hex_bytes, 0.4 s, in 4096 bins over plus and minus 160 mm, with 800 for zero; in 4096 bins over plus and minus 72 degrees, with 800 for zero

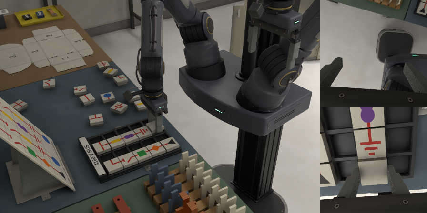R -47 808 1048, 0 100 0, -46 0 89, 47. L 261 456 860, 0 100 0, -60 0 80, 110. Base. Camera 850, -2 57 82, 100 4 0

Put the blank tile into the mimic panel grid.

8027FF85C8008008006FE800800800800800800000800800800
